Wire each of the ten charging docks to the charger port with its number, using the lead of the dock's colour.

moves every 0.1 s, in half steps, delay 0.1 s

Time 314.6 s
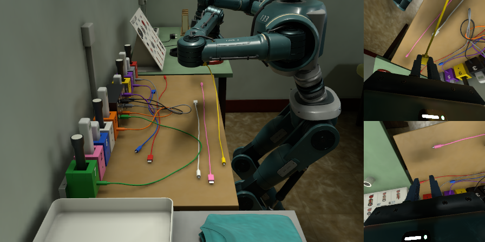C525 R517617693479598500502501400026e588578736 L519615623484594530412500452016e510577535

L415482438500462500500
L411496437500462500500
L409506439500462500500
L409512443500462500500
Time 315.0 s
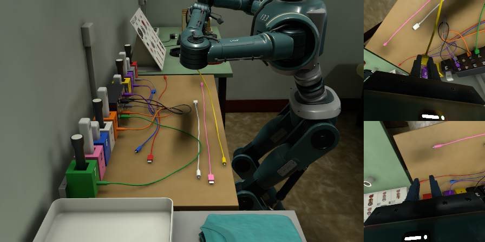C525 R517617693479598500502501400026e588577736 L498613608476594524431501427016e513577523

L408520450500462500500
L405528455500462500500
L407536462501462502500
L407546469499462502500e499514504
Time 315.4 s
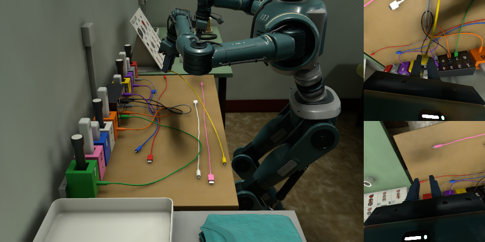C525 R517617693479598500502501400026e588577736 L481618600471594517451501413016e514580518

L410554474498462501500e497514511
L416560479500462500500
L426572484501462502500
L440584491501462502500
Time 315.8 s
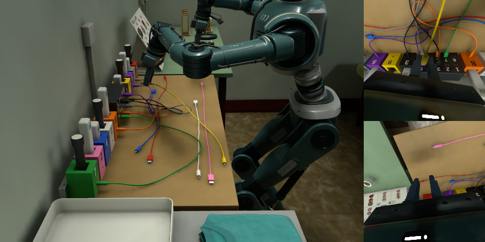C525 R517617693479598500502501400026e588577736 L461634594467594506480500402016e513584523

L453588496501466502500
L463582500500470500500
L471568501500478500500
L480552501
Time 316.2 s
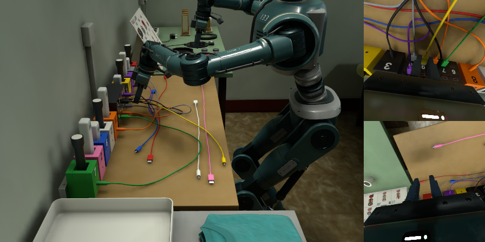C525 R517617693479598500502501400026e588577736 L455648594467594500499500400016e512592530

L488534501
hold
L499502502
hold
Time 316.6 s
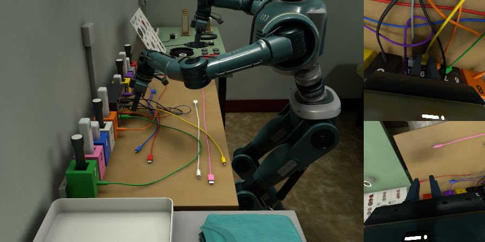C525 R517617693479598500502501400026e588577736 L453653594466594500499500400016e513594531

hold
L500500500
hold
L495502495
L490502492e499496498
L488502493e498492501
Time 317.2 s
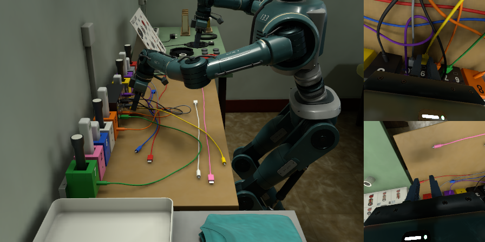C525 R517617693479598500502501400026e588577736 L452653593466594500499500400016e513594531

L487500497
L485500500
L486500502
L485500500
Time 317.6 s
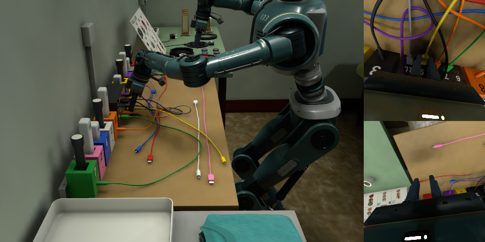C525 R517617693479598500502501400026e588577736 L449653593466594500499500400016e512593533

L484500500
L484500500
hold
hold
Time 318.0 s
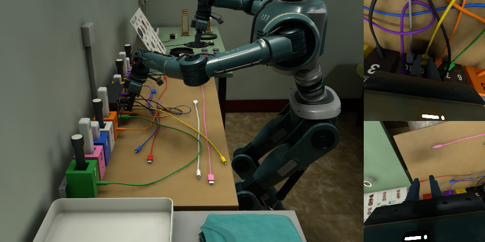C525 R517617693479598500502501400026e588577736 L448653593467595499500499400016e512593534

L482500501
L475500500
L473500501
hold
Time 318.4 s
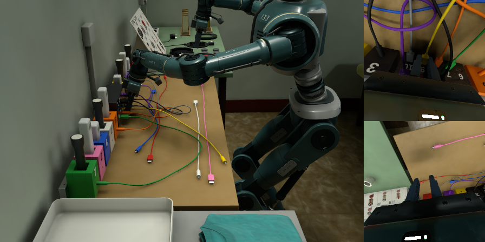C525 R517617693479598500502501400026e588577736 L447653593468595499499499400016e512593535

hold
hold
L490500501
L498500501
L501500502
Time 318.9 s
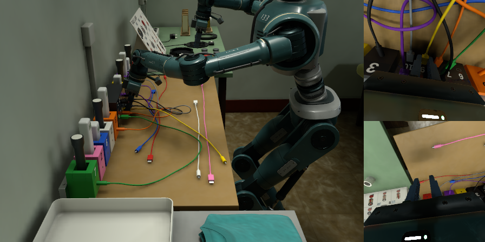C525 R517617693479598500502501400026e588577736 L447653593467594500500499400016e512593534

L504500501
hold
hold
hold
L504500501500500500510
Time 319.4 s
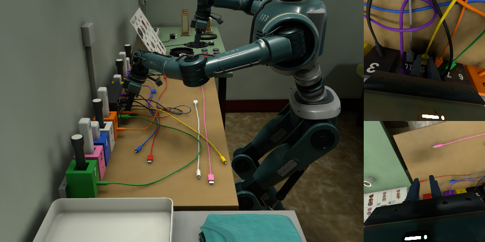C525 R517617693479598500502501400026e588577736 L447653593466594500499500400016e512593534

L504500501500500500505
hold
hold
L506486500
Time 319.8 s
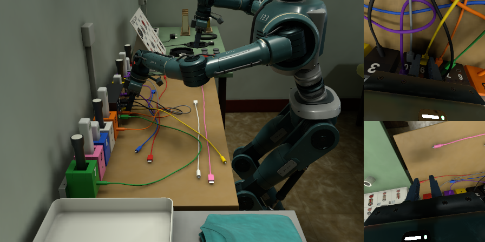C525 R517617693479598500502501400026e588577736 L448653593466594500499500400021e512594533

L518460499
L529434499500496500500
L537418499500492500500e498460476
L546416494500484500500
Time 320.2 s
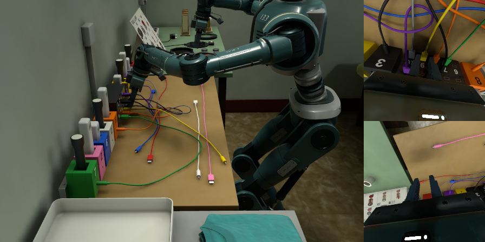C525 R517617693479598500502501400026e588577736 L452643593466594499501500400021e512588529

L555422481500472500500
L563442465499462498500
L569466447499460498500
L573486433500458500500
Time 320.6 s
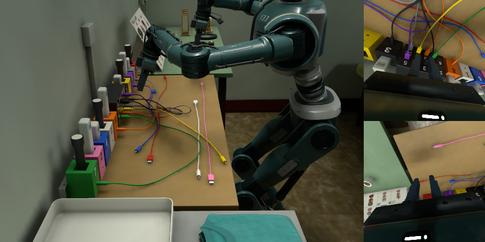C525 R517617693479598500502501400026e588578736 L464629588466594492522500403021e513583522

L573498425500458500500e523500440
L571504423499458498500e527502439
L568508422501458498500e533504436
L568510420501458498500e535492437
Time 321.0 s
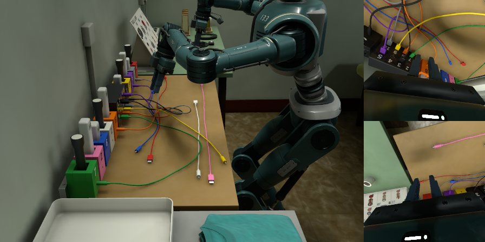C525 R517617693479598500502501400026e588577736 L479628572470594483550500413021e519584509

L567510418499458498500e539484436
L565508419499458498500e543488437
L565508419499458498500
L565510419500460500500
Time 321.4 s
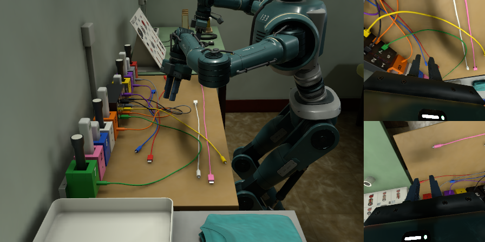C525 R517618693479598500502501400026e588578736 L495629553478594474576500435021e528582495

L566510421500460500500
L566510421499460498500
L566512421499458498500
L566516421499458498500
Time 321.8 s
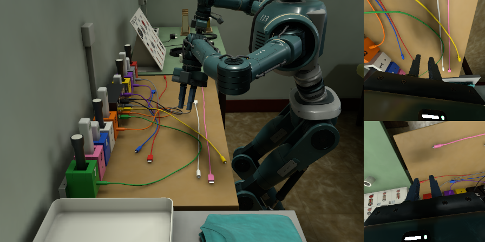C525 R517617693479598500502501400026e588578736 L507631538485594470590500456021e542582483

L564518421500460500500
L563522424500460500500
L563528425499460498500
L562532430499460498500
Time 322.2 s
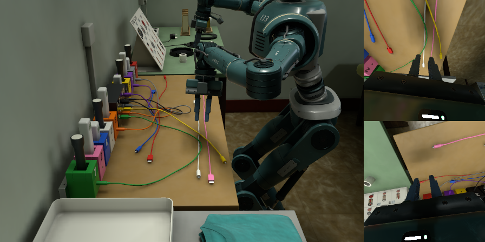C525 R517617693479598500502501400026e588578736 L522636520496594466599500489021e561580473

L557536435500460500500
L548538446500464500500
L535534460500472500500
L521524476500482500500
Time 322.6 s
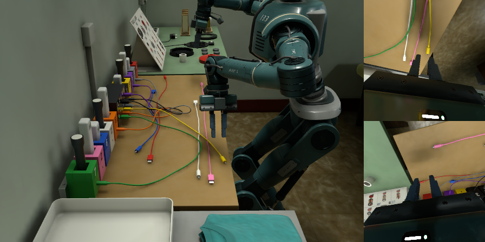C525 R517617693479598500502501400026e588578736 L533644508505594466599500514021e576577469

L510512489
hold
hold
L499520498500496500500
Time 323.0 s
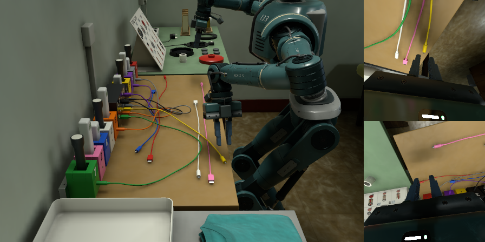C525 R517617693479598500502501400026e588578736 L534645507506594467598500518021e578576469

L498540494500494500500
L498552494500494500500
L497552497500494500500
L499544498
